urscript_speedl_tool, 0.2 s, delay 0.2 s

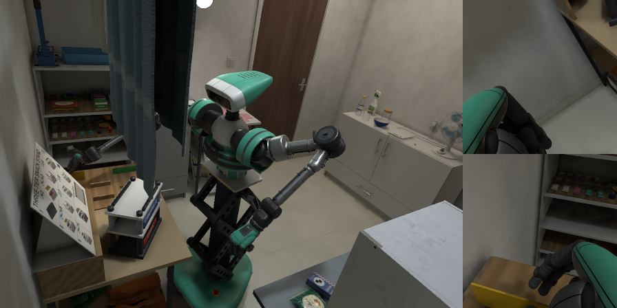R -743 931 1348, -51 84 -17, -43 -8 90, 18, tips 15 30 125, 24 63 125, 7 63 125, -10 40 66, -22 39 60. L 126 839 792, -1 100 -1, 87 1 49, 0, tips 21 -44 80, 18 -47 124, 6 -44 74, -10 -40 66, -22 -38 60. Base. Camera 1014, 6 47 88, 99 -13 0

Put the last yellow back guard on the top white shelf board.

speedl(in_tool([-0.014, -0.001, 0.026, 0.00, 0.00, 0.00]), a=5) # right
rq_move(251) # right
set_thumb([0.000, 0.014, 0.000]) # right
set_index([0.000, -0.016, 0.000]) # right
set_middle([0.000, -0.016, 0.000]) # right
set_ring([0.000, 0.000, 0.000]) # right
set_little([0.000, 0.000, 0.000]) # right
speedl(in_tool([0.000, 0.000, 0.000, 0.00, 0.00, 0.00]), a=5) # left
rq_move(255) # left
set_thumb([0.000, 0.000, 0.000]) # left
set_index([0.000, 0.000, 0.000]) # left
set_middle([0.000, 0.000, 0.000]) # left
set_ring([0.000, 0.000, 0.000]) # left
set_little([0.000, 0.000, 0.000]) # left
set_base([0.000, 0.000, 0.00])
